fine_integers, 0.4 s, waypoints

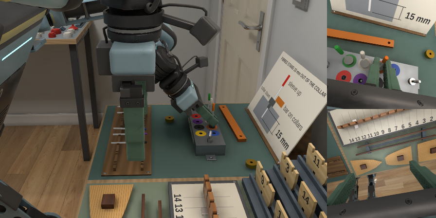R 445 -319 1085, 0 0 -100, 0 -100 0, 110. L 612 56 893, 69 2 -73, 3 -100 0, 9. Base. Camera 472 -709 1303, 2 90 -44, 100 -2 0
44470,-31886,108531,-31415,-2,-7,11000,61237,5572,89339,-29104,-380,-11593,944,0,0,0

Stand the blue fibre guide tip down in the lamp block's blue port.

44500,-31887,108541,-31415,-1,-9,11000,55497,5871,91716,-30333,104,-6443,1644,-11,-2,-1
